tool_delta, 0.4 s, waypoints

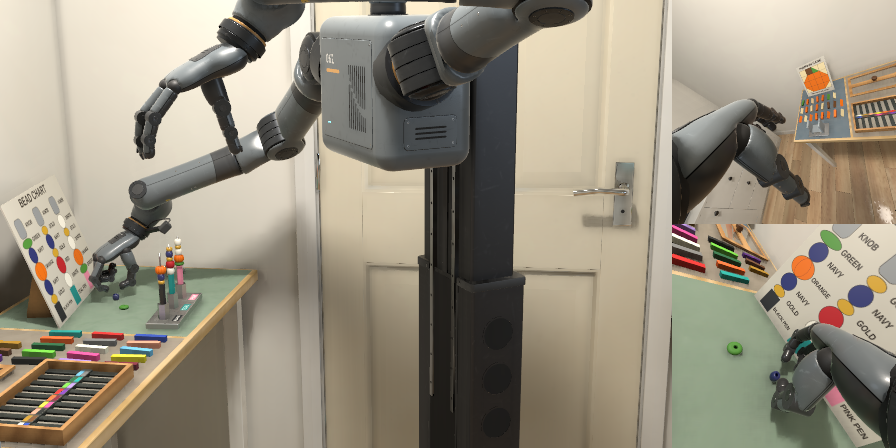R -522 617 1965, -5 100 -4, -86 -6 -50, 13, tips 17 26 107, 26 67 109, 6 44 75, -13 40 67. L -192 169 1156, -6 100 -1, 92 6 38, 96, tips 17 13 122, 29 -106 123, 6 -107 125, -18 -107 121. Base. Camera 639, -1 23 97, 100 2 0

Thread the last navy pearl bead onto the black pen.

R501499521500500500499t500500500i500500500m500500499r500500499 L500500500 B500500500
